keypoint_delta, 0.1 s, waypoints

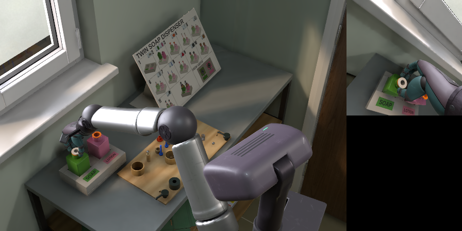R -341 1217 1182, -1 100 -1, -74 0 67, 30, tips 15 23 124, 24 67 125, 6 69 125, -10 43 56, -22 42 51. Base. Camera 1354, -1 67 74, 100 1 0

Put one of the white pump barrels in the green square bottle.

R499493499512500492491499512t500493500i500509500m500508500r500500503l500499502 B501500500
